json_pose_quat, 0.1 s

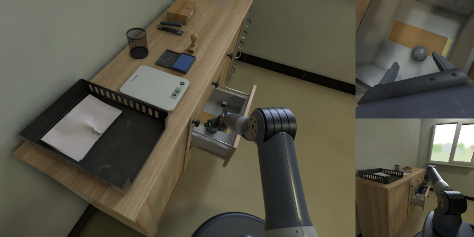R 388 -587 124, 30 -43 -85, -78 -63 4, 91. Camera 336 58 998, 23 -54 -81, -91 -42 3
{"arm": {"position": [0.388, -0.587, 0.124], "rotation": [0.135, 0.871, -0.409, 0.236], "gripper": 0.091}}

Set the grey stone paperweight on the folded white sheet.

{"arm": {"position": [0.388, -0.605, 0.099], "rotation": [0.114, 0.869, -0.421, 0.235]}}
